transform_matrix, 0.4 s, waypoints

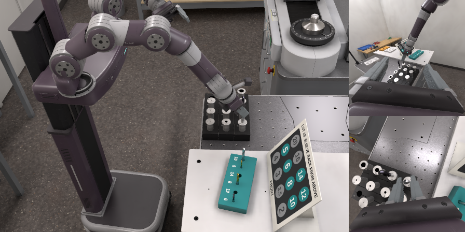R 622 -33 103, 43 30 -85, 57 -82 0, 22. L 330 223 311, 63 -77 -14, -76 -56 -33, 94. Camera 646 -1105 1124, -19 69 -70, 98 19 -8
right matrix: 0.704 0.568 0.427 0.622 0.484 -0.823 0.298 -0.033 0.520 -0.003 -0.854 0.103; gripper: 0.022
left matrix: -0.175 -0.758 0.628 0.330 -0.309 -0.563 -0.767 0.223 0.935 -0.328 -0.135 0.311; gripper: 0.094

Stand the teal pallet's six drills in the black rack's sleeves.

right matrix: 0.703 0.569 0.426 0.620 0.481 -0.822 0.304 -0.035 0.523 -0.009 -0.852 0.116
left matrix: -0.170 -0.761 0.626 0.331 -0.314 -0.561 -0.766 0.223 0.934 -0.327 -0.143 0.311
